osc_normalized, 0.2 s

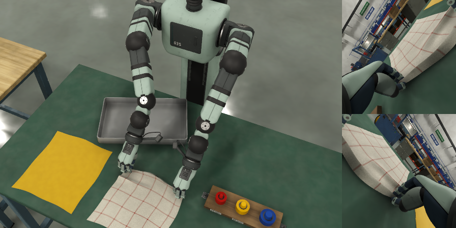R 684 15 13, 15 0 -99, 99 -3 15, 0, tips 13 29 103, 17 42 105, 4 43 104, -11 39 102. L 691 220 12, 14 -1 -99, -99 4 -14, 0, tips 13 -33 102, 17 -44 105, 3 -46 104, -10 -42 102. Base. Camera 1230 436 1159, -58 -26 -77, -42 91 0

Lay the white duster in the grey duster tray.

[-0.003, 0.003, 0.002, 0.002, 0.061, -0.001, 1.00, 0.024, 0.159, -0.103, -0.008, -0.097, -0.060, 0.006, -0.050, -0.031, 0.000, 0.000, 0.000, -0.005, -0.005, 0.003, -0.001, 0.061, 0.000, 1.00, 0.024, -0.143, -0.102, -0.008, 0.092, -0.055, 0.006, 0.049, -0.022, 0.000, 0.008, 0.000, -0.002, 0.000, 0.000]
